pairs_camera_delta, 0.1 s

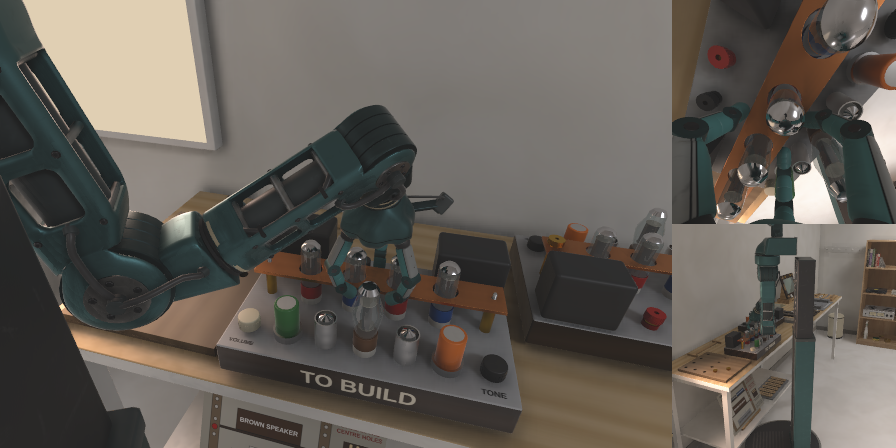R 54 87 573, 0 85 53, -25 51 -82, 62, tips 0 -53 153, 27 15 151, -29 17 151. Base. Camera 497, 2 -85 -52

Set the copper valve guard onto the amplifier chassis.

position x=+0 y=+0 z=+0 grip=+15 thumb thumb_x=+0 thumb_y=-7 thumb_z=+0 index index_x=+12 index_y=+7 index_z=+1 middle middle_x=-12 middle_y=+7 middle_z=+1 | base forward=+0 left=+0 turn_left=+0.0
